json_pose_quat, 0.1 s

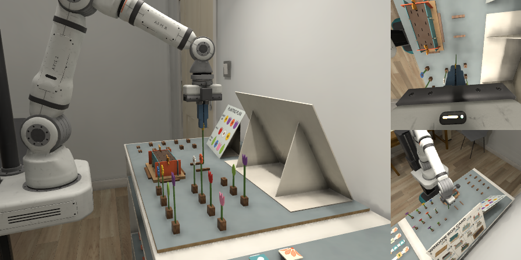R 509 -145 190, 0 -1 -100, 100 -8 0, 1. Camera 161 -956 359, 36 91 -21, 93 -37 -1
{"arm": {"position": [0.509, -0.145, 0.190], "rotation": [0.003, 0.736, 0.677, -0.002], "gripper": 0.001}}

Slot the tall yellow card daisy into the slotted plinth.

{"arm": {"position": [0.482, -0.088, 0.200], "rotation": [-0.002, 0.734, 0.679, -0.004], "gripper": 0.000}}
